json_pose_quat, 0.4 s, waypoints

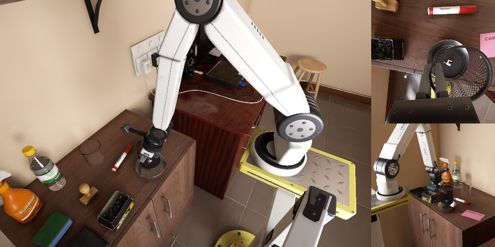R 497 126 132, 42 14 -90, 31 -95 0, 7. Camera 152 409 701, 37 -62 -69, -86 -51 0
{"arm": {"position": [0.497, 0.126, 0.132], "rotation": [0.035, -0.962, -0.154, -0.223], "gripper": 0.007}}

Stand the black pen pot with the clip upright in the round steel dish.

{"arm": {"position": [0.497, 0.126, 0.100], "rotation": [0.034, -0.962, -0.154, -0.223], "gripper": 0.000}}
